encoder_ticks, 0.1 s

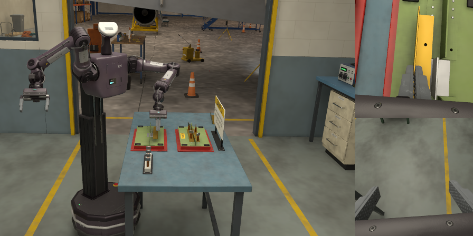R joints 148 20 79 123 70 -13 -27, 227 -673 315, 59 -54 -60, -67 -74 1, 110. L joints 85 37 -101 109 -51 -16 -77, 482 17 74, 28 -36 -89, -79 -61 0, 2. Torso joints 775. Base. Camera 1780 -1650 853, -54 78 -31, 82 58 3
3735,2276,2944,3444,2841,1901,1744,110,3012,2469,898,3287,1469,1861,1176,2,775,0,0,2048

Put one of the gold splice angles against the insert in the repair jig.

3735,2276,2944,3444,2841,1901,1744,110,3003,2465,894,3290,1477,1849,1176,0,775,0,0,2048
